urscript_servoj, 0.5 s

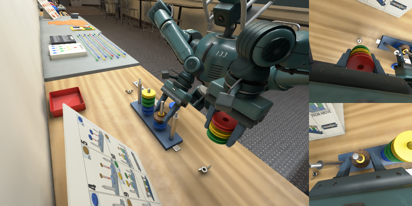R joints 125 -8 -113 96 -93 67 105, 449 105 81, 57 0 -82, -1 -100 0, 55. L joints 143 54 -128 96 -61 95 34, 436 320 185, -1 1 -100, 0 -100 -1, 56. Torso joints 255. Base. Camera 717 428 445, -46 -65 -60, -84 54 7
servoj([2.1731, -0.1386, -1.9700, 1.6738, -1.6174, 1.1738, 1.8295]) # right
rq_move(128) # right
servoj([2.4903, 0.9365, -2.2314, 1.6781, -1.0676, 1.6615, 0.5893]) # left
rq_move(126) # left
set_torso([0.255])
set_base([0.000, 0.000, 0.0000])

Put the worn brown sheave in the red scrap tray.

servoj([2.2595, -0.0869, -1.8549, 1.6078, -1.4950, 1.2756, 1.6790]) # right
rq_move(150) # right
servoj([2.4910, 0.9366, -2.2310, 1.6779, -1.0673, 1.6624, 0.5893]) # left
rq_move(149) # left
